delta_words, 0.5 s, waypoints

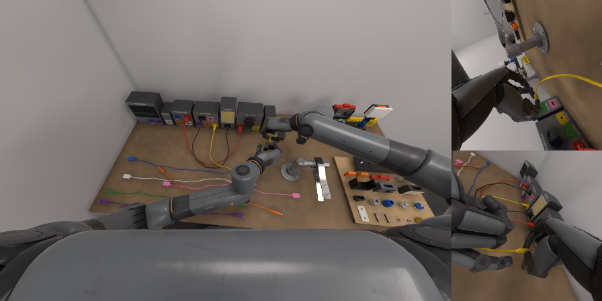R 194 544 401, -7 100 1, -80 -6 59, 0, tips 16 35 107, 25 54 109, 6 45 64, -13 42 57. L 168 515 346, 6 31 95, -100 1 6, 22, tips 25 -24 124, 28 -90 125, 6 -35 76, -12 -33 68. Base. Head 0 58. Camera 1442, 0 85 53, 100 0 0

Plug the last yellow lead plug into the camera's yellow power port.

R left 2 near 1 tipaway 0t503510496i499489493m500500500r500500500 L right 3 down 4 away 6 cw 1 close 1t500500500i500501500m500499500r500500499 B500500500
